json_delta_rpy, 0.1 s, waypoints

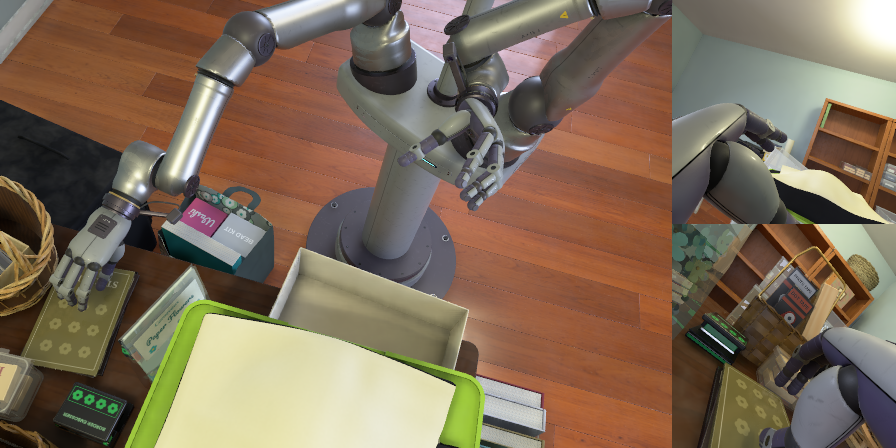R 851 -164 69, 56 10 -82, 77 30 56, 47, tips 17 20 137, 25 83 138, 5 84 138, -15 84 134. L 443 205 408, 97 -9 -24, -21 -83 -52, 106, tips 17 12 136, 28 -115 137, 6 -116 138, -18 -116 134. Camera 927 358 1033, -44 -27 -86, -66 75 10

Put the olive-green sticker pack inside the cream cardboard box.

{"right": {"position": {"x": 0.4, "y": -0.2, "z": -7.3}, "thumb": {"thumb_x": 0.1, "thumb_y": -0.2, "thumb_z": 0.4}, "index": {"index_x": -0.1, "index_y": 0.2, "index_z": 0.0}, "middle": {"middle_x": 0.0, "middle_y": -0.5, "middle_z": 0.2}, "ring": {"ring_x": -0.4, "ring_y": -0.2, "ring_z": 0.0}}, "left": {"position": {"x": 0.4, "y": 0.3, "z": -0.7}, "rotation": {"roll": -0.2, "pitch": 0.8, "yaw": -0.4}}}
